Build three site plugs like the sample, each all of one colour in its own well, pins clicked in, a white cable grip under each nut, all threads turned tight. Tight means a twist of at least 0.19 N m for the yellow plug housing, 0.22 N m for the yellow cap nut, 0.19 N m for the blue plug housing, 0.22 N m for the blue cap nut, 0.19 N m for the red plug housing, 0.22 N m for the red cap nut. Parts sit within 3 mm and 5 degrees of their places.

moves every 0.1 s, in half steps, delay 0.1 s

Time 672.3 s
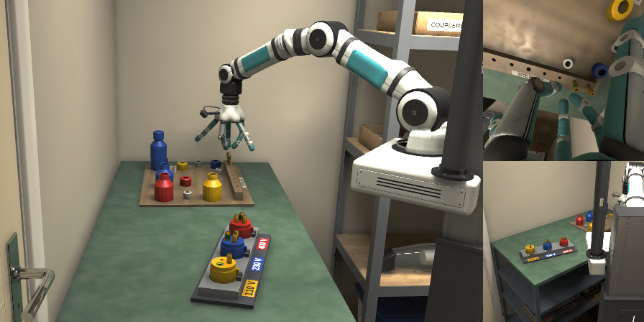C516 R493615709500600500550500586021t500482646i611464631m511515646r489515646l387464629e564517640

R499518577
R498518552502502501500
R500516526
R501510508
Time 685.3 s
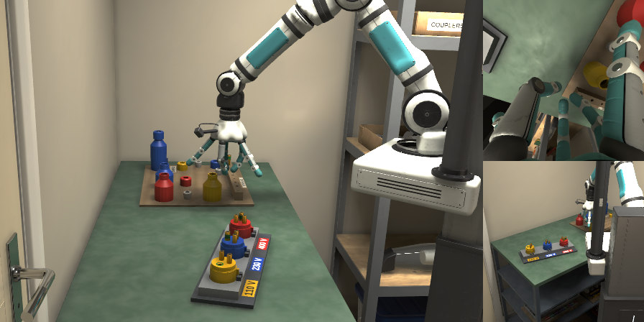C516 R495612625500600501537499593021t500482646i609465633m511515647r489515646l389464631e571484600

R499502628500496500500
R499504628500494500500
R499504628502494501500
R501504627502496501500
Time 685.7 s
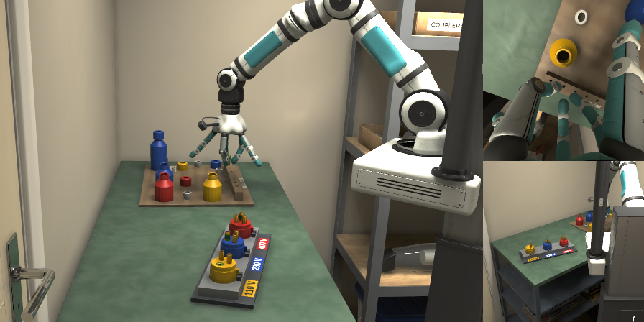C516 R495613653500600500533500594021t500482646i609465633m511515647r489515646l389464631e569490612

R501504627502496501500
R501504627500496500500
R499504628500496500500
R501506627502494501500
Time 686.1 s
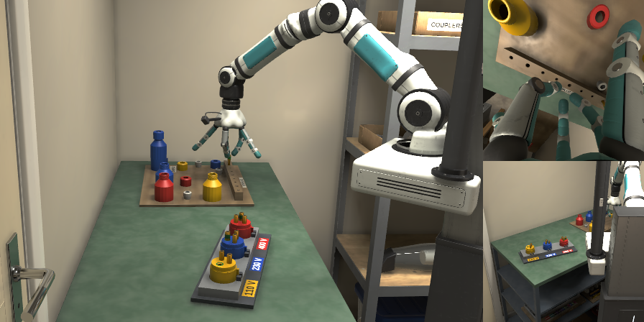C516 R495614680500600499531500595021t500482646i609465633m511515647r489515646l389464631e566499626

R500510621502494501500
R500514614500496500500
R499518596
R501518574503498500500
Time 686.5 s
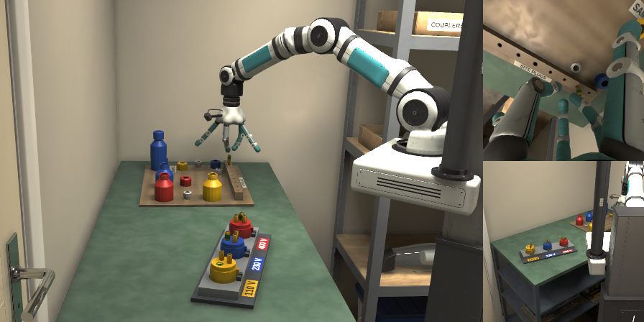C516 R495617705500600499527501596021t500482646i609465633m511515647r489515646l389464631e564514639

R500516546
R501516521
R502510507
hold
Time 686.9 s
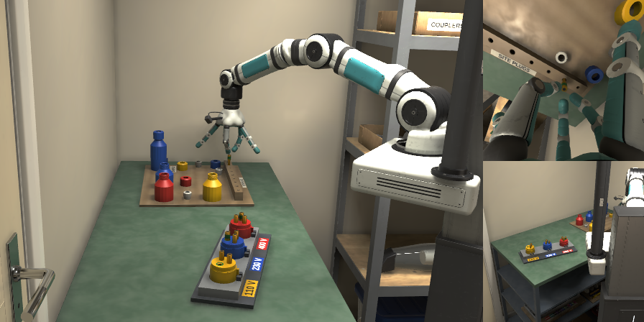C516 R495621714501600500526500596021t500482646i609465633m511515647r489515646l389464631e563525645

hold
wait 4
R502498497
hold
hold
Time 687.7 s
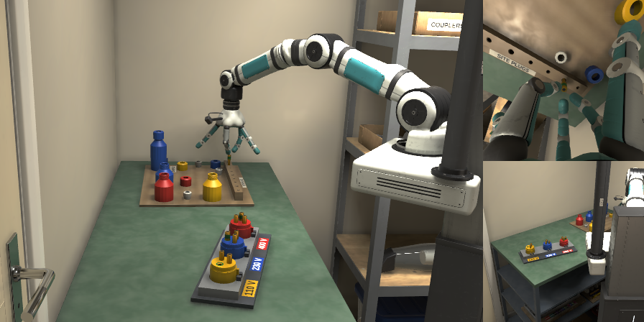C516 R495621714500600500527500596021t500482646i609465633m511515647r489515646l389464631e563525645

hold
R500510500
R498520499t500502500m499499500r501499500l498499498
R500524497t500505500m497496500r503496500
R501518498
